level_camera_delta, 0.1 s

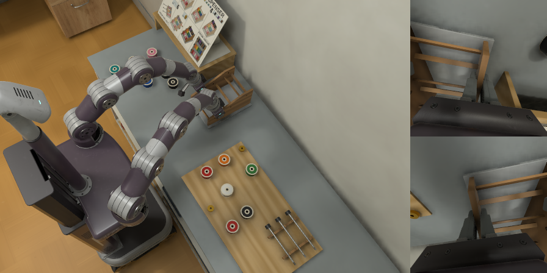R 104 1476 835, 28 94 18, -53 0 85, 14. L 21 1477 966, 29 94 17, -53 1 85, 14. Base. Camera 1548, 2 90 43, 100 -2 0

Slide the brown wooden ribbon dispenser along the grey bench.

R497500496500500500486 L497499496500499500486 B500500500
